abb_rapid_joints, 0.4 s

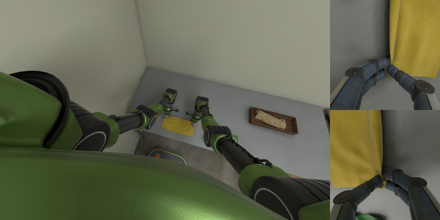R joints -14 26 36 9 -103 12, 476 -107 830, -3 0 -100, 100 2 -3, 0, tips 0 -12 144, 12 3 146, -12 5 146. L joints -12 24 39 9 -104 12, 472 117 830, -3 0 -100, -100 -2 3, 0, tips 0 10 145, 12 -2 147, -12 -3 147. Torso joints 822. Base. Head 18 66. Camera 92 18 1804, 39 13 -91, 30 -95 0
T_ROB_R: MoveAbsJ [-13.8,26.2,36.2,8.7,-103.3,11.8], vmax, fine, tool0;
T_ROB_R: g_MoveTo 0.0;
T_ROB_R: Set_thumb [0.0,-11.5,144.5];
T_ROB_R: Set_index [11.5,2.9,146.3];
T_ROB_R: Set_middle [-11.5,4.6,146.0];
T_ROB_L: MoveAbsJ [-12.4,24.3,39.4,9.1,-104.5,12.3], vmax, fine, tool0;
T_ROB_L: g_MoveTo 0.0;
T_ROB_L: Set_thumb [0.0,10.2,145.4];
T_ROB_L: Set_index [11.5,-1.8,147.3];
T_ROB_L: Set_middle [-11.5,-3.3,146.5];
Set_torso [821.7];
Set_base [0.0,0.0,0.0];
Set_head [17.8,65.6];

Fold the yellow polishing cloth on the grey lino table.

T_ROB_R: g_MoveTo 16.0;
T_ROB_R: Set_thumb [0.0,-22.5,145.0];
T_ROB_R: Set_index [11.5,18.4,146.8];
T_ROB_R: Set_middle [-11.5,19.6,146.4];
T_ROB_L: g_MoveTo 12.7;
T_ROB_L: Set_thumb [0.0,21.3,144.9];
T_ROB_L: Set_index [11.5,-17.3,146.8];
T_ROB_L: Set_middle [-11.5,-18.9,146.5];
